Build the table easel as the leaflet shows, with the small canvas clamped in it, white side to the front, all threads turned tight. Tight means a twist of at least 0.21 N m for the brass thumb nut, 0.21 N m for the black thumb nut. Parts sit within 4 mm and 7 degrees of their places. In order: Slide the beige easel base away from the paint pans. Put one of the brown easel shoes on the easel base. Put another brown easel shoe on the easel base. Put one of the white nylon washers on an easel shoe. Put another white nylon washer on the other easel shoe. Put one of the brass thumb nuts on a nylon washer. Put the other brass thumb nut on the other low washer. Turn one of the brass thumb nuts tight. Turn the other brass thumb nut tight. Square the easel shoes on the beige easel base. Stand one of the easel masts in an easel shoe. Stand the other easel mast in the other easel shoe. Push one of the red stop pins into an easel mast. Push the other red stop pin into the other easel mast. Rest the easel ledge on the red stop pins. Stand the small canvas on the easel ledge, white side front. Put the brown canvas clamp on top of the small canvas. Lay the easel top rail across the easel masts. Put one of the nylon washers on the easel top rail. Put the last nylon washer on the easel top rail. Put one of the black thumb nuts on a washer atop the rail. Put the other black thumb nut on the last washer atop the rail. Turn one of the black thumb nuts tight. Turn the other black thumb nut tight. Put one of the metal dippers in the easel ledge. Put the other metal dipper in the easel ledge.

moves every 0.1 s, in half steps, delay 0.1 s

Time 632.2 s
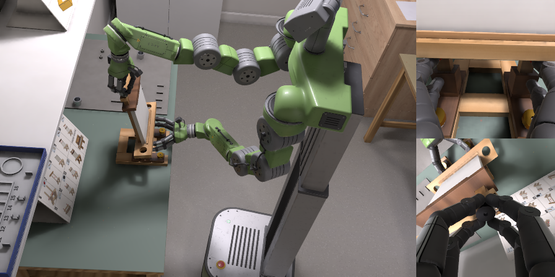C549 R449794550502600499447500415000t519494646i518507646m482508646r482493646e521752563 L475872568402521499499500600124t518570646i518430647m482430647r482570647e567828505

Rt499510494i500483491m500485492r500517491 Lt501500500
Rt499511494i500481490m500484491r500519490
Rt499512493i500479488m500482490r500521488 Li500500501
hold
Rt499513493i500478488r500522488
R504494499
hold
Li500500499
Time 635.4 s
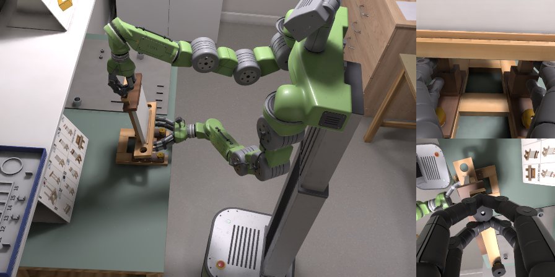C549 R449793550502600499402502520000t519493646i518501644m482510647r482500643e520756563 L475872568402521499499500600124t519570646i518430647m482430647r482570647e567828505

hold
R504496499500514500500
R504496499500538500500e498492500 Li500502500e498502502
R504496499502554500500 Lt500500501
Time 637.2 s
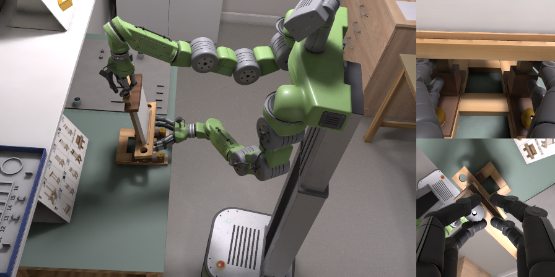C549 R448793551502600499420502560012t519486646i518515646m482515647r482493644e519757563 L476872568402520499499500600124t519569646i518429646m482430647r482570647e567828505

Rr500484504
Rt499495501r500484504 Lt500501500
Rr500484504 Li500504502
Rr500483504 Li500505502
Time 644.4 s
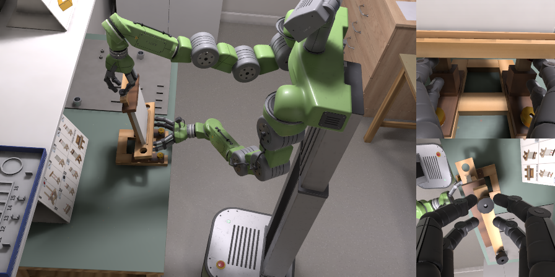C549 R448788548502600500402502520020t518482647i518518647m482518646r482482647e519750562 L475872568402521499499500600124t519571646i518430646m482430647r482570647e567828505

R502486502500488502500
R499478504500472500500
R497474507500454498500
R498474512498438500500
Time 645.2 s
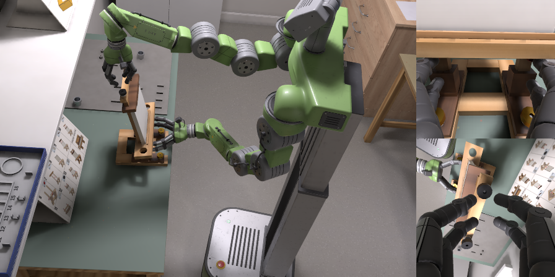C549 R447780552502600500410502456022t518481647i518519647m482519647r482481647e519741563 L475872568402521499499500600124t519571646i518430646m482430647r482570647e567828505

R501488518500428500500e495490509
R501488518500428500500e495492509 Le498500502
R501490520498426500500e496492511
R501492520498426500500e496492513 Le498502502
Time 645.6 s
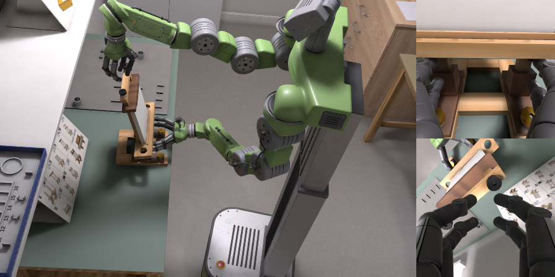C549 R446778556502600500445502417022t518481647i518519647m482519647r482481647e518739565 L475872568402521499499500600124t519571646i518430646m482430647r482570647e567828505

R501492520498426500500e496494511 Le498504502
R503492520500426500500e500496510
R503494520500426500500e500496510
R503496520498428500500e498498510
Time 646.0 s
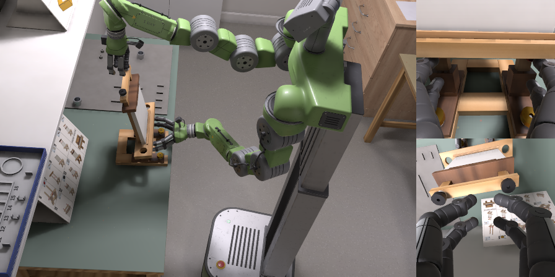C549 R445777561502600500495501400022t518481647i518519647m482519647r482481647e518737568 L475872568402521499499500600124t519571646i518430646m482430647r482570647e567828504

R503496520498426500500e498498512
R503498520500426500500e498498512
R503498522500426500500e498498510
R503498522498426500500e496504513
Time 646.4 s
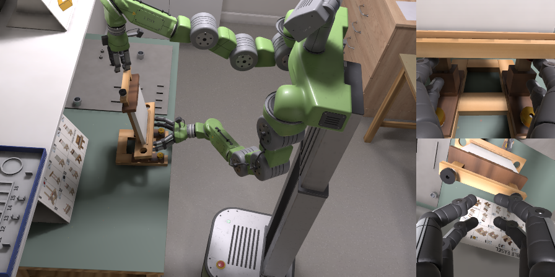C549 R445776565502600501547500412022t518481647i518519647m482519647r482481647e518736570 L475872568402521499499500600124t519571646i518430646m482430647r482570647e567828504

R503498520498428500500e496504513
R503500520500428500500e496502511
R503500520500426500500e498502510
R503502520498426500500e498504510
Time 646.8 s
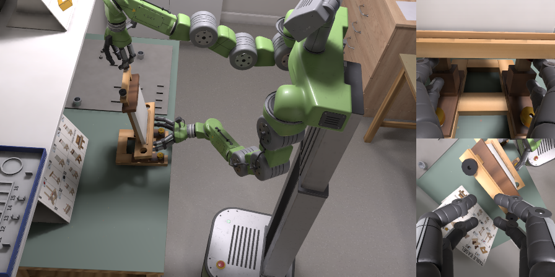C549 R445776570502600500585499448022t518481647i518519647m482519647r482481647e518736572 L475872568402521499499500600124t519571646i518430646m482430647r482570647e567828504

R503502520498426500500e498504510
R505502519500426500500e500506510
R505504519500426500500e500506510
R505506519498426500500e498506510
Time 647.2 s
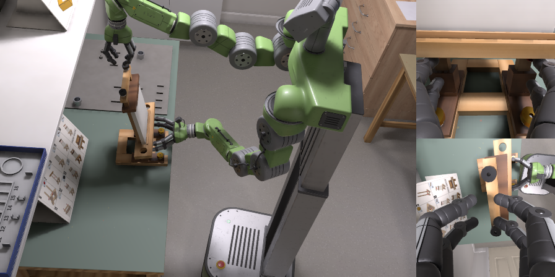C549 R445777574502600500600498500022t518481647i518519647m482519647r482481647e518737575 L475872568402521499499500600124t519571646i518430646m482430647r482570647e567829504

R505504517498428500500e498506510 Le497494505
R505506517500428500500e498512510
R505508517500426500500e498512510
R507512517498426500500e496512511
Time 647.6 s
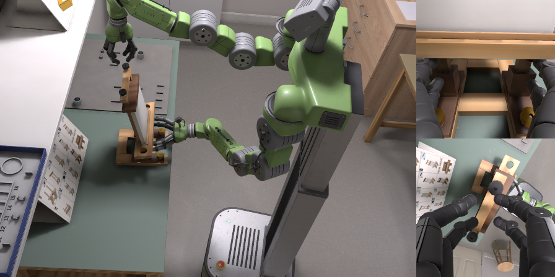C549 R445778578502600501586498550022t518481647i518519647m482519647r482481647e518738577 L475872568402521499499500600124t519571646i518430646m482430647r482570647e567828505

R507510517498426500500e498514510 Le498498502
R506514515498428500500e500516510
R506518513500428500500e499518508
R508520513500430500500e501520508 Le498496502
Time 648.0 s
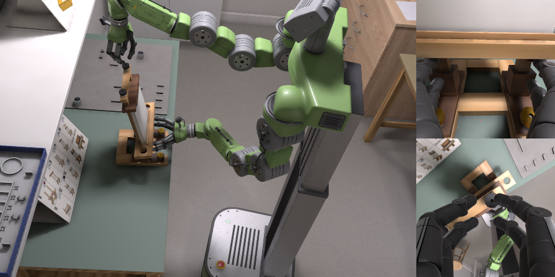C549 R445781582502600500549499587022t518481647i518519647m482519647r482481647e518741579 L475872568402521499499500600124t519571646i518430646m482430647r482570647e567828504

R509522509500444500500
R509522505498460500500
R508516501500480500500
R506504499500494500500
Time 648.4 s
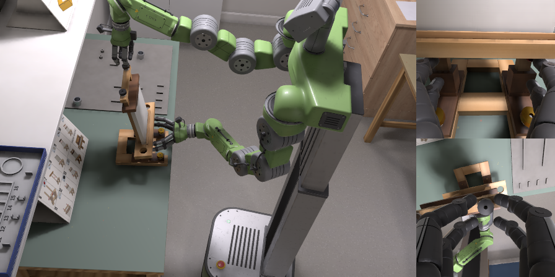C549 R446786584502600500514500599022t518481647i518519647m482519647r482481647e519745580 L475872568402521499499500600124t519571646i518430646m482430647r482570647e567828505

hold
hold
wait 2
R506510497t500502499i500496499m500497499r500503499
R510522496t500506498i500491497m500492497r500509497
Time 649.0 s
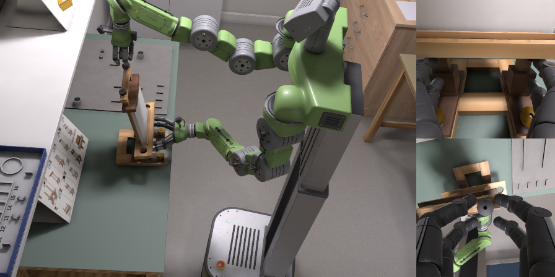C549 R446787584502600500513500599022t518481647i518519647m482519647r482481647e519745580 L475872568402521499499500600124t519571646i518430646m482430647r482570647e567828505

R510528498t500502499i500497499m500498499r500503499
R508522499t500499501i500501501m500501501r500499501
R508514499
R506504499i500503501
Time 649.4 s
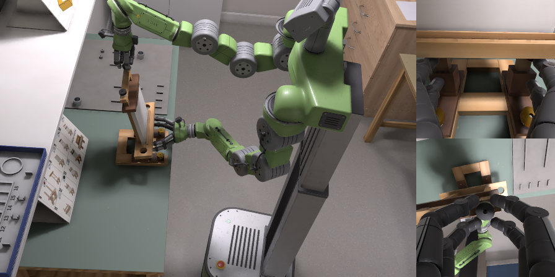C549 R447792584502600500513500599014t518484646i518514646m482515645r482485645e520750580 L475872568402521499499500600124t519571646i518430646m482430647r482570647e567828505

hold
hold
R502496498t500501500i500499500m500499500r500501500
R501496496500498500500t500503500i500497500m500497500r500503500
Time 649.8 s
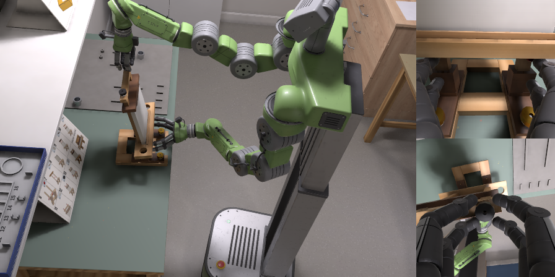C549 R447792584502600500513500599019t518482647i518517647m482517647r482483647e521751580 L475872568402521499499500600124t519571646i518430646m482430647r482570647e567828505

R501496496500480500500t500506500i500495500m500495500r500505500
R504498497500466500500i500495500m500495500r500505500
R504498499500474500500t500506500i500495500m500495500r500505500
Rt500506500i500495500m500495500r500506500
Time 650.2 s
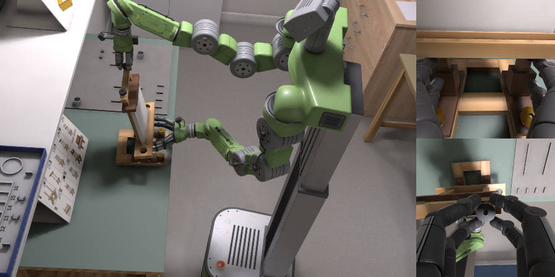C549 R447792584502600500498500600009t518488647i518513647m482513647r482487647e521749580 L475872568402521499499500600124t519571646i518430646m482430647r482570647e567828505

R504498499500498500500t500506500i500495500m500495500r500506500
Rt500506500i500494500m500495500r500501500
R502498498500508500500t500503499i500495498m500495498r500505498
R502500498502546502500t500505496i500491495m500490495r500510495
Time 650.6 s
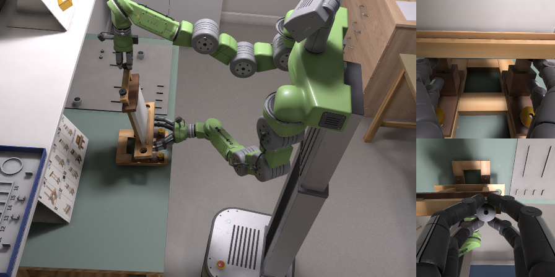C549 R447792584502600500496500600001t518493648i518509648m482510648r482490648e521749580 L475872568402521499499500600124t519571646i518430646m482430647r482570647e567828505

R504500499502586502500t500508494i500487492m500486492r500516492
R504498497502608502500i500489494m500486493r500515493
R504498497502612500500t500509496i500490495r500513494
R504496497502612500500t500508497r500509496
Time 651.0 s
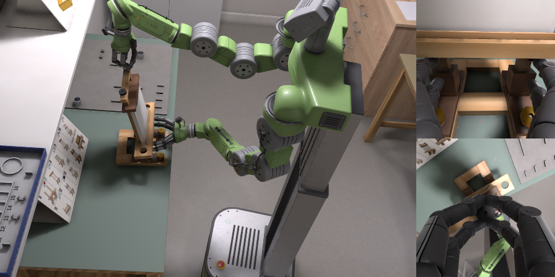C549 R447792584502600501555498584000t519493645i518505645m482507645r482495645e520753580 L475872568402521499499500600124t519571646i518430646m482430647r482570647e567828505

R504496497502612502500e496506501
R504496497502612502500e500498500
R504496497502612500500m500489495r500510495e498496500
R504498499502612500500e496498501
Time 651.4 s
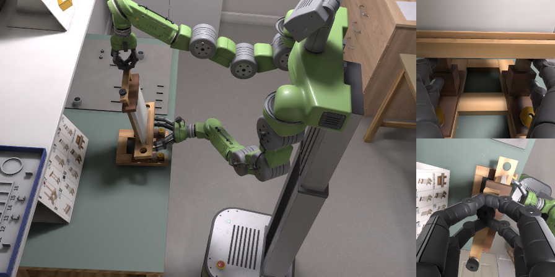C549 R447792584502600500598498518000t519494646i518505645m482507645r482495645e519755580 L475872568402521499499500600124t519571646i518430646m482430647r482570647e567828505

R504498499502612500500e498500500
R504498497502612502500e498500500
R504498497502612502500e498500500
R504500497502612500500e496502501
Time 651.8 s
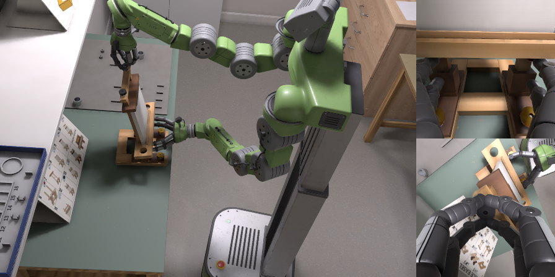C549 R447792584502600501580499441000t519494646i518505645m482507645r482495645e519754580 L475872568402521499499500600124t519571646i518430646m482430647r482570647e567828505

R504500497502612500500e494504501
R502500498502614500500e496504501
R504500497502612500500e498504500
R504500499502612502500e500500502
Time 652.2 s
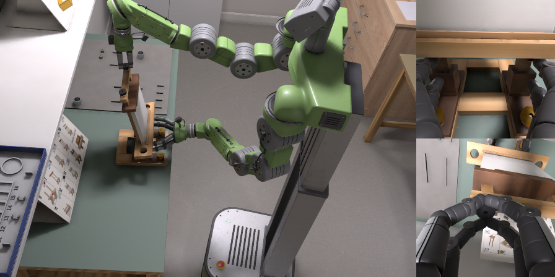C549 R447792584502600500512500401000t519494646i518505645m482507645r482495645e519754580 L475872568402521499499500600124t519571646i518430646m482430647r482570647e567828505

R504500499502612502500
R504500499502612500500e496504501
R502502500502612500500e498500500
R502502498502612502500r500509496e500496500
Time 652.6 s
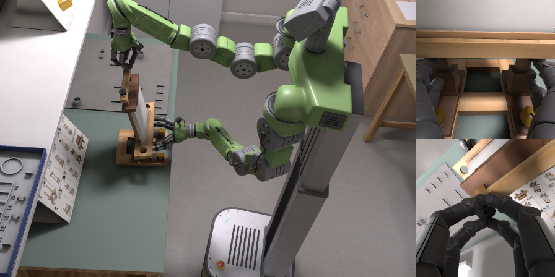C549 R447792584502600501436502423000t519494646i518506645m482507645r482496645e519755580 L475872568402521499499500600124t519571646i518430646m482430647r482570647e567828505

R504500497502612502500
R504500497502612500500e498504500 Le498502502
R504500499502614500500e498498502
R504500499502612502500e498502502
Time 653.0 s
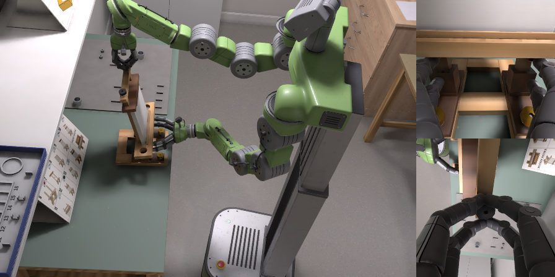C549 R447792584502600501400502494000t519494646i518505645m482507645r482495645e519754580 L475872568402521499499500600124t519571646i518430646m482430647r482570647e567827505

R504500497502612502500e498506502
R504500497502612502500
R504498497502606502500t500505498i500494498m500492498r500506498
R502500498500574502500t500500499i500500501m500499500r500500501
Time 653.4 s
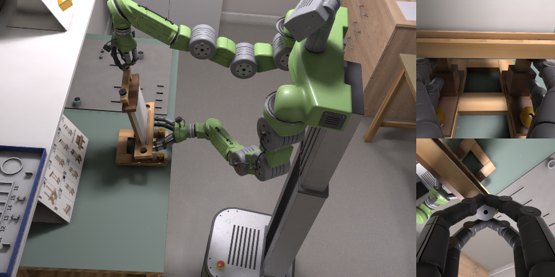C549 R447792584502600501427501568000t519494646i518505645m482507645r482495645e519755580 L475872568402521499499500600124t519571646i518430646m482430647r482570647e567828505

R504500499500536500500t500495500i500506501m500505501r500494501
R504500499500512500500t499491500i500511501m500510500r500489501
Ri500513501m500508500r500487501
Rt500494501i500512502r500488502
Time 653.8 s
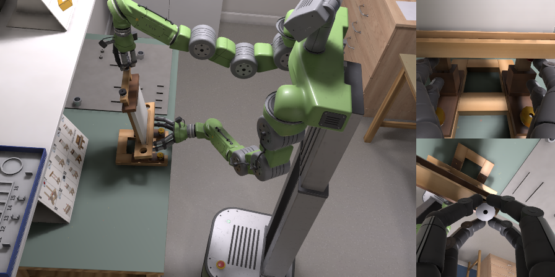C549 R447792584502600501447501585008t519487646i518511646m482513646r482490645e518755580 L475872568402521499499500600124t519571646i518430646m482430647r482570647e567828505

Ri500505501m500502501r500493501
Rt500499500i500500501r500499500
Ri500498500r500502500
hold
R506498497
hold
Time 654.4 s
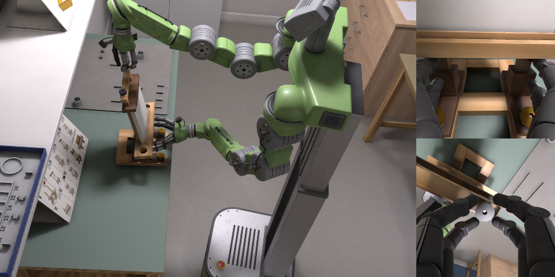C549 R447792584502600501446501584018t518484646i518517647m482516647r482483647e519756580 L475872568402521499499500600124t519571646i518430646m482430647r482570647e567828505

R504498497
hold
hold
hold
R506502499498494500500
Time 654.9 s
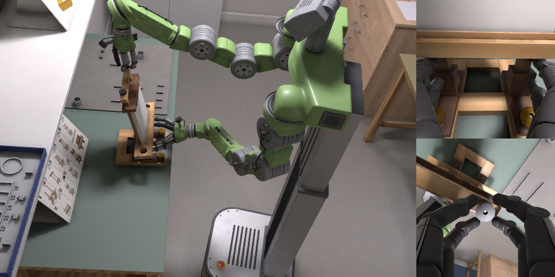C549 R447792584502600501446501584018t518484646i518517647m482516647r482483647e519756580 L475872568402521499499500600124t519571646i518430646m482430647r482570647e567828505

R506502499498454500500
R506500499498412500500
R504498497498392500500e506474499 Le498502502
R504498497498388500500
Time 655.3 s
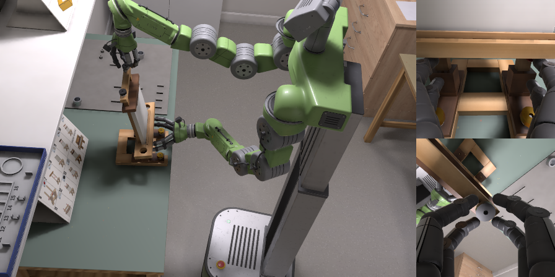C549 R447792584502600500417502555018t518484646i518517647m482516647r482483647e519755580 L475872568402521499499500600124t519571646i518430646m482430647r482570647e567828505

R504498497498386500500e498492500
R504498497498386500500e494504501
R502498498498388500500e494504501
R502496500498388500500e496500501
